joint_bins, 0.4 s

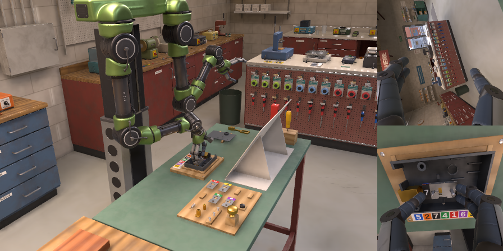R joints -64 -7 99 20 -57 148, 229 152 914, 0 0 -100, 0 -100 0, 59, tips 0 -38 145, 12 38 146, -12 38 146. L joints 75 -1 142 0 -108 -23, 233 659 1267, 48 82 -32, -35 -15 -92, 120, tips 0 69 145, 12 -68 147, -12 -68 147. Torso joints 796. Base. Camera 1015 -1283 1760, -47 80 -38, 87 50 -3

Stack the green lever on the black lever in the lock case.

128 127 146 125 111 134 123 128 128 129 128 128 128 128 128 128 128 128 128 128 128 128 243 128 128 128 128 128 128 128 128 128 128 128 128 128
